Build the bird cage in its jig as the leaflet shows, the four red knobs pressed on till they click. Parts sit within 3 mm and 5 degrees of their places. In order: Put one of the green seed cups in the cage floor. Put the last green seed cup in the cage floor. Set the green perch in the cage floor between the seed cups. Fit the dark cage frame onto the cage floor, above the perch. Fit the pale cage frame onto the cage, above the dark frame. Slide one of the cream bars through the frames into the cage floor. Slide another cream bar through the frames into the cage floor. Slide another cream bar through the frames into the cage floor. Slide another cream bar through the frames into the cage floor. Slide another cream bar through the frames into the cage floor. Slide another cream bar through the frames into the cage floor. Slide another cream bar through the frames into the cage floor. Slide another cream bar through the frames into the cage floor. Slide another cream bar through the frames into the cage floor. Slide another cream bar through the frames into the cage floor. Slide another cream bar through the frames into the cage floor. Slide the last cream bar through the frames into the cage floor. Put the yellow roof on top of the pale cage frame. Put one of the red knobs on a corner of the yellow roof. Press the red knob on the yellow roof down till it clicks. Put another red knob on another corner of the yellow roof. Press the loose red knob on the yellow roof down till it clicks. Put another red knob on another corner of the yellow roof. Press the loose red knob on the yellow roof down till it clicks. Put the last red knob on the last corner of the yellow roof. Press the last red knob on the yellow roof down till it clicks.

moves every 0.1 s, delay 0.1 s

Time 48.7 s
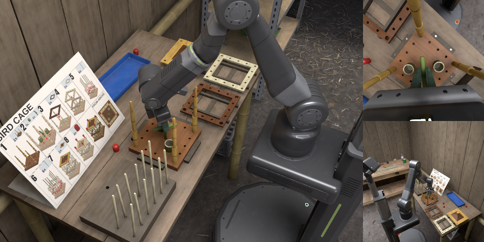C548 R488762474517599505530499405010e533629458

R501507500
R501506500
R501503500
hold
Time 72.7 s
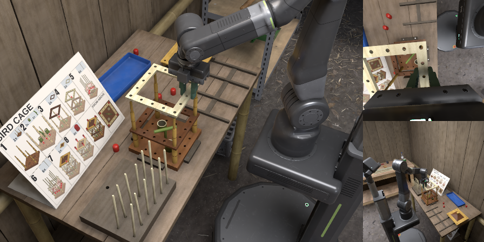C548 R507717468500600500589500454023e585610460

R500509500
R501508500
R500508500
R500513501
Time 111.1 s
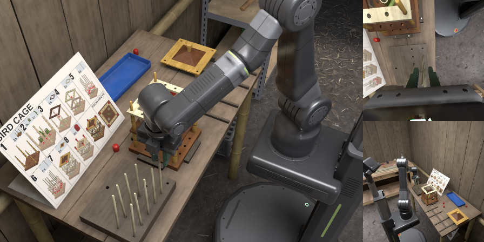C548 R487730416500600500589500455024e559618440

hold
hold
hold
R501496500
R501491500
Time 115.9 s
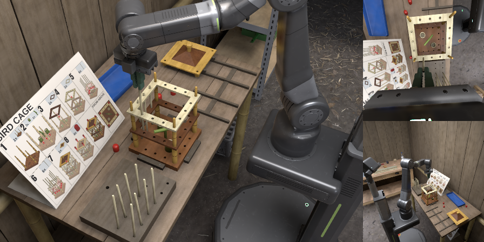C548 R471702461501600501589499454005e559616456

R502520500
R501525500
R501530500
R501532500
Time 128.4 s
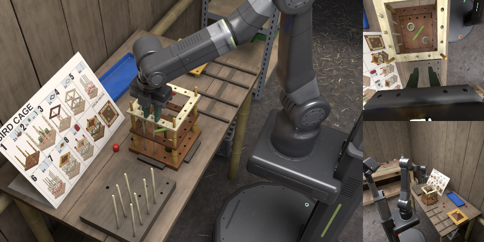C548 R480721446499600499589500454024e561615452

R503498450
R503498450
R503498451500500499500
R503500456
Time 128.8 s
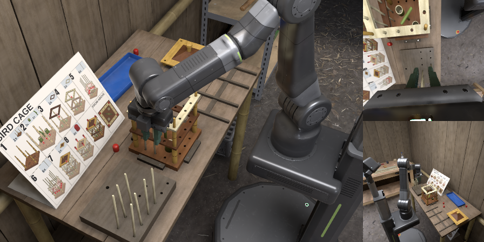C548 R481720424499600500589500454024e560617445

R503505465
R502511477
R501519489
R501521496
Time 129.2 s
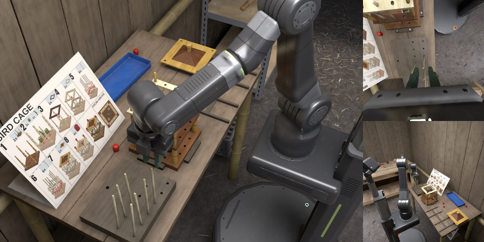C548 R482722408500600500589500454024e558619438

R501516500
R501509501
hold
hold
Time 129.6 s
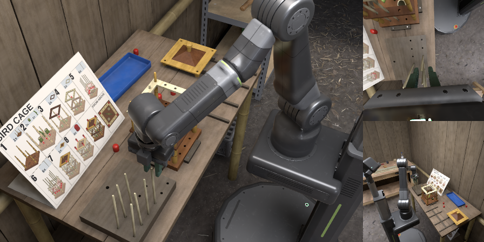C548 R482729407500600500589500454024e555621435

hold
R501500501500500500475
hold
hold
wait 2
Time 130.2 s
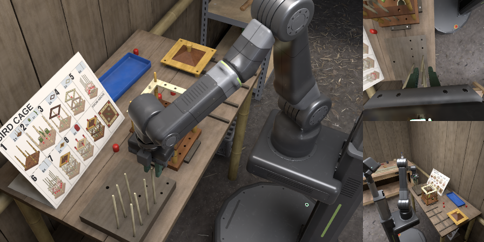C548 R482730407500600500589500454024e555621435

hold
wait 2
R500496501
R500491501
R501485500
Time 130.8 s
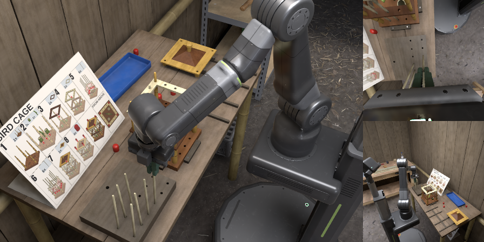C548 R482729407500600500589500454005e555621435

R501478500
R501470502
R501463505
R502458511
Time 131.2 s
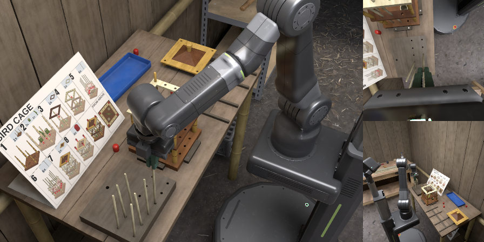C548 R482720407500600500589500454005e558619438

R503455519
R504457527501500499500
R505462534
R505467539
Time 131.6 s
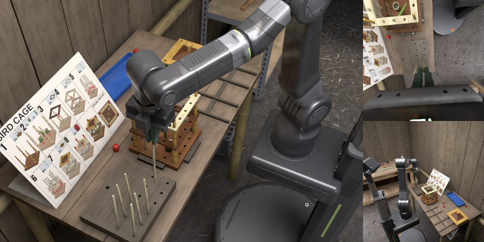C548 R483701414500600500589500454005e566615445

R505470543501500499500
R506472545502500499500
R506473544
R505474541502500499500
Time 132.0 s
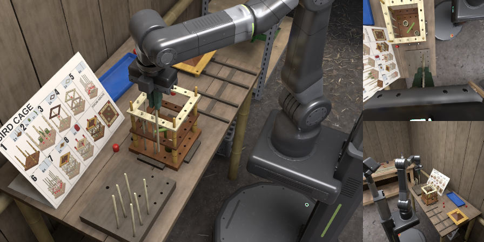C548 R485688432502600501589499454005e573612452

R504478536
R503484527
R503489517
R502494509
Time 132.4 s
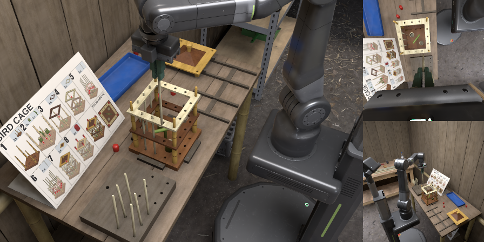C548 R486678448502600502589499454005e577611456

R501497504
hold
hold
hold
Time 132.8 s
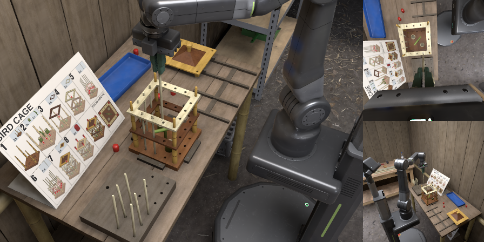C548 R487676450502600503589499454005e577611457

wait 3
R503501503
R504503506499500501500
R503506506
R502509503499500501500
R501510501
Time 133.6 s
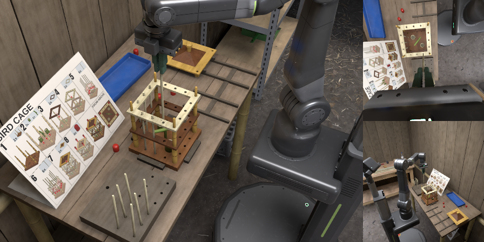C548 R487678452502600502589499454005e578611457

R501508500
R500508500
R501511500
R501519501
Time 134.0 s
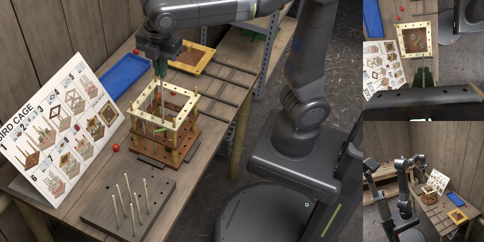C548 R487682452501600501589500454005e578611457

R501526501
R500531500
R501533500
R501530500
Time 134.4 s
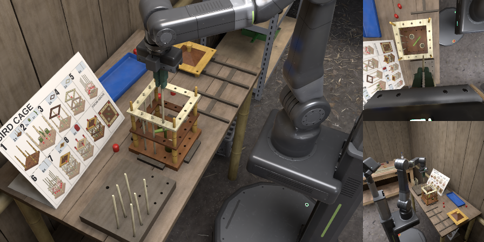C548 R487693452501600501589499454005e576611457

R501524501
R501520501
R501519500
R501525500
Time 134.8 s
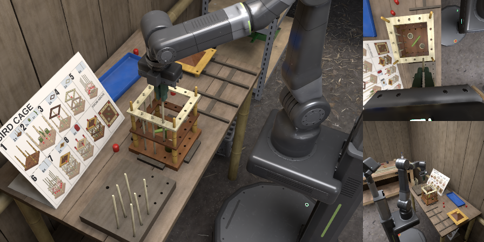C548 R487705452501600501589499454005e573612456

R501531500
R500533501
R501531501
R501526500
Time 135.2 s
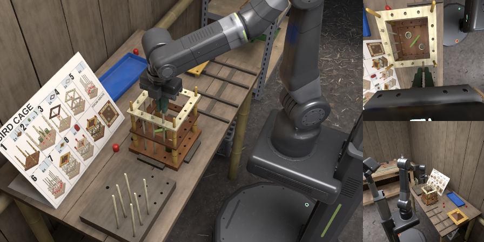C548 R487718452501600501589499454005e567613455

R501519500
R501513500
R501509501
R501508501
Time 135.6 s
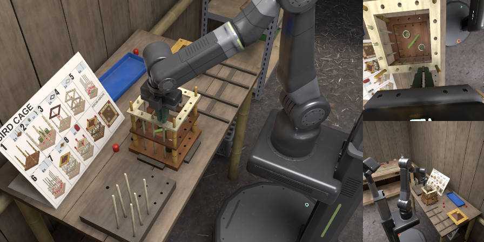C548 R487727452501600501589500454005e563615453

R501506501
R501503500
hold
hold
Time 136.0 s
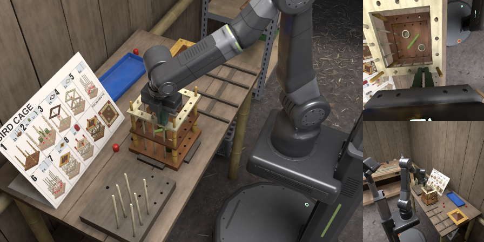C548 R488730452501600501589500454005e561615453

hold
R501500501500500500519
hold
hold
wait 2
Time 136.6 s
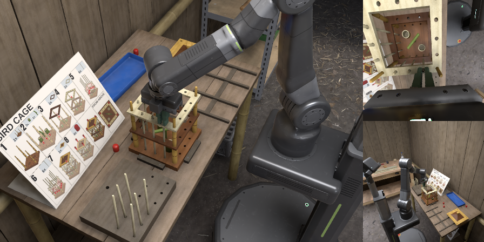C548 R488730452501600502589500454018e561615453

hold
R500496500
R500491500
R500484498
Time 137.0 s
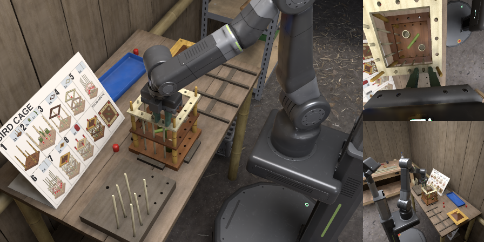C548 R487729452501600502589500454024e561615453

R498478493
R493479484
R487485472
R482490461499500500500
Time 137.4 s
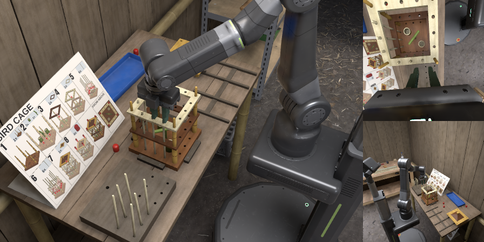C548 R485720447501600502589500454024e564614453

R479491455
R478492453
R478492452
R478493453499500501500
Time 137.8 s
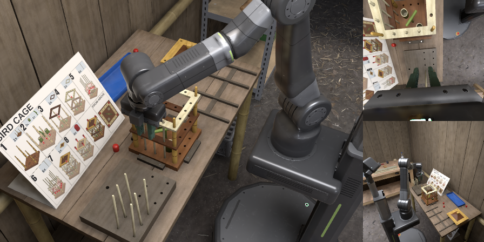C548 R476717427501600501589500454024e558617446

R479494454
R482502460
R486514469
R491523480
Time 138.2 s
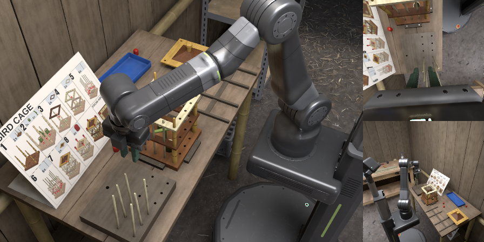C548 R467717407501600501589500454024e549623436

R496527490
R499525497499499501500
R501518500
R501510501
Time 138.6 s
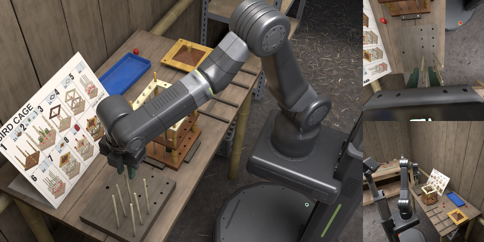C548 R465728403500600500589500455024e543627431

R501504501
hold
hold
R501499501500500500475
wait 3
